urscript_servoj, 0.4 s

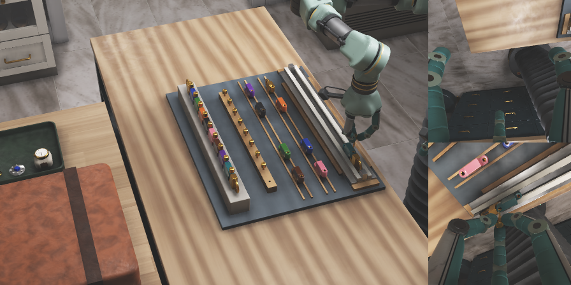R joints 91 41 -91 120 -125 108 36, 424 -170 999, 1 0 -100, -99 -13 -1, 7, tips 0 -12 146, 10 6 146, -9 6 146. L joints 112 30 -92 87 -114 123 -74, 519 153 1175, 0 0 -100, 0 -100 0, 142, tips 0 82 147, 71 -41 147, -71 -41 147. Torso joints 411. Base. Camera 1487 592 2136, -46 -57 -67, -77 64 -2
servoj([1.5914, 0.7228, -1.5913, 2.1004, -2.1792, 1.8933, 0.6367]) # right
rq_move(242) # right
set_thumb([0.000, -0.012, 0.146]) # right
set_index([0.010, 0.006, 0.146]) # right
set_middle([-0.009, 0.006, 0.146]) # right
servoj([1.9550, 0.5203, -1.6087, 1.5261, -1.9941, 2.1552, -1.2935]) # left
rq_move(0) # left
set_thumb([0.000, 0.082, 0.147]) # left
set_index([0.071, -0.041, 0.147]) # left
set_middle([-0.071, -0.041, 0.147]) # left
set_torso([0.411])
set_base([0.000, 0.000, 0.0000])

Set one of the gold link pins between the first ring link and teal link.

servoj([1.5786, 0.7207, -1.5928, 2.1040, -2.1849, 1.8863, 0.6448]) # right
rq_move(255) # right
set_thumb([0.000, 0.000, 0.140]) # right
set_index([-0.006, -0.003, 0.136]) # right
set_middle([0.006, -0.003, 0.137]) # right
servoj([1.9551, 0.5206, -1.6084, 1.5272, -1.9943, 2.1551, -1.2928]) # left
set_base([0.000, 0.000, 0.0006])
